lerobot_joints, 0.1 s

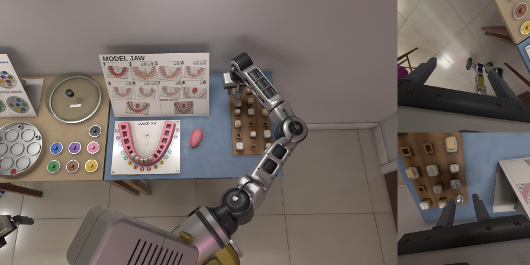R joints 69 79 -65 77 -95 94 27, 410 -542 122, 0 1 -100, 50 87 1, 37. L joints -24 125 26 97 121 -84 21, 413 375 259, 0 0 -100, 0 -100 0, 110. Torso joints 419. Base. Camera 60 -99 1207, 26 -19 -95, -61 -79 -1
{"right_j1.pos": 69.2, "right_j2.pos": 78.9, "right_j3.pos": -64.9, "right_j4.pos": 77.3, "right_j5.pos": -94.5, "right_j6.pos": 93.6, "right_j7.pos": 27.3, "right_grip.pos": 34, "left_j1.pos": -24.0, "left_j2.pos": 124.9, "left_j3.pos": 25.9, "left_j4.pos": 97.3, "left_j5.pos": 121.2, "left_j6.pos": -84.0, "left_j7.pos": 20.7, "left_grip.pos": 100, "t1.pos": 418.7, "forward.pos": 0.0, "left.pos": 0.0, "turn_left.pos": 0.0}

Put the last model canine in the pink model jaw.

{"right_j1.pos": 69.1, "right_j2.pos": 77.3, "right_j3.pos": -64.4, "right_j4.pos": 64.2, "right_j5.pos": -96.4, "right_j6.pos": 92.9, "right_j7.pos": 20.0, "right_grip.pos": 34, "left_j1.pos": -24.0, "left_j2.pos": 125.0, "left_j3.pos": 25.9, "left_j4.pos": 97.2, "left_j5.pos": 121.2, "left_j6.pos": -84.0, "left_j7.pos": 20.7, "left_grip.pos": 100, "t1.pos": 418.6, "forward.pos": -0.2, "left.pos": 0.0, "turn_left.pos": 0.0}
